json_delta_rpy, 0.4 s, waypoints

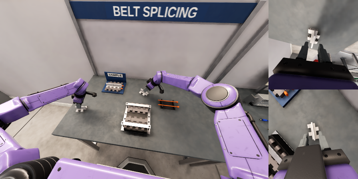R 671 -13 929, 24 40 -89, 86 -51 0, 38. L 439 471 929, -8 40 -92, -98 -18 0, 35. Base. Camera 129 12 1496, 67 10 -73, 15 -99 0

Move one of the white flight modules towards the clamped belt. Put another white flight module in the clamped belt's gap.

{"right": {"position": {"x": 1.6, "y": 2.1, "z": -5.6}, "rotation": {"roll": 0.0, "pitch": -0.1, "yaw": -0.1}}, "left": {"position": {"x": 0.0, "y": 1.7, "z": -4.6}, "rotation": {"roll": -0.1, "pitch": 0.0, "yaw": 0.0}}, "base": {"forward": -0.1, "left": 0.0, "turn_left": 0.0}}
